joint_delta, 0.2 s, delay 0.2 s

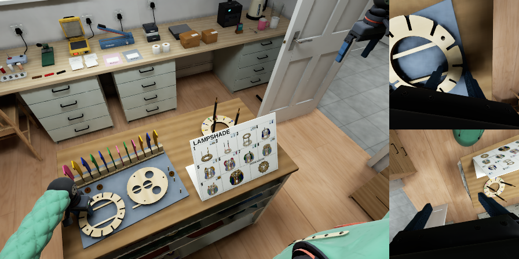R joints 144 63 -121 112 -63 98 -136, 631 -388 536, 0 0 -100, 0 100 0, 110. L joints 99 90 -122 103 85 -67 -6, 565 710 30, 1 -1 -100, 33 94 0, 52. Torso joints 751. Base. Camera 107 410 970, 61 -22 -76, -31 -95 3

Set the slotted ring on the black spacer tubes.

L500499500499501500499468 B500500500
